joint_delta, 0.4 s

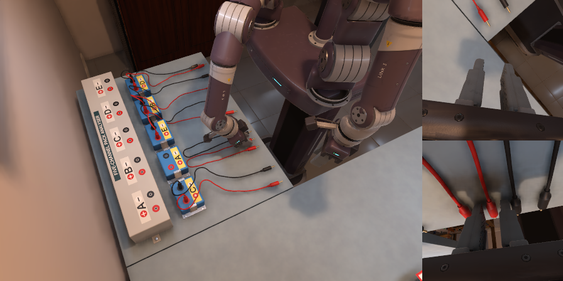R joints -41 61 21 78 -147 -50 19, 254 106 18, -57 6 -82, -10 -99 0, 22. L joints 62 -9 36 134 -158 -25 -133, 177 337 199, 11 -14 -98, -77 -64 1, 25. Torso joints 799. Base. Camera 613 550 870, -24 -49 -84, -90 43 0

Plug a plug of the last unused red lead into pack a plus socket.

R500496501504501501499478 L500501500500500500500500 B500500500
